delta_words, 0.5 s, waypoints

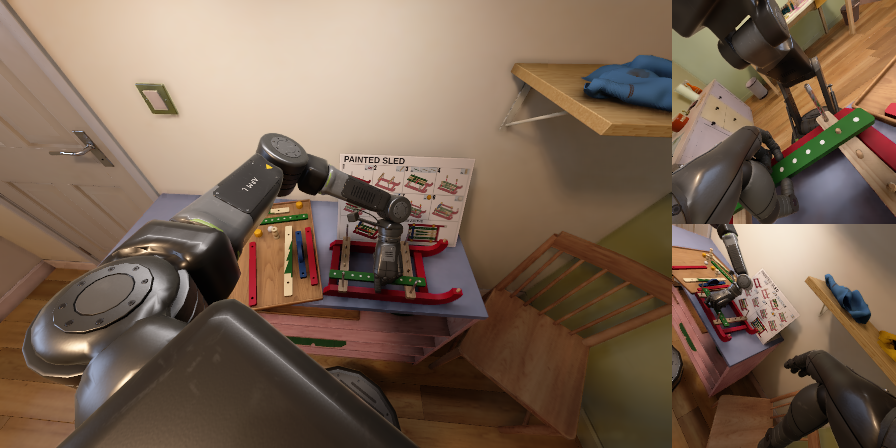R 599 248 90, 0 100 0, -35 0 94, 96, tips 15 -12 123, 21 106 124, 4 106 125, -13 107 122, -28 104 102. L 117 605 311, -2 100 0, 10 0 100, 14, tips 17 -26 107, 18 -67 108, 6 -45 62, -10 -42 56, -22 -42 51. Base. Head 34 49. Camera 657, 0 75 66, 100 0 0

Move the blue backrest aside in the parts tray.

R right 0 L left 1 up 5 open 6t500504500i499495500m500501509r500501507l501502506 B500500500 E499500
